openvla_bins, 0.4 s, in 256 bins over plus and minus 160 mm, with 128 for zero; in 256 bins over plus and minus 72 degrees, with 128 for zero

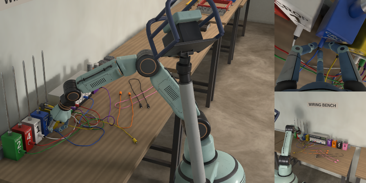R -396 174 1781, -45 71 55, 38 -40 83, 20, tips 0 -17 147, 16 10 147, -16 9 147. Base. Camera 1005, 3 -89 -45

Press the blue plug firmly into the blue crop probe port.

128 128 128 128 128 128 24 128 128 128 130 129 128 133 125 128 128 128 128
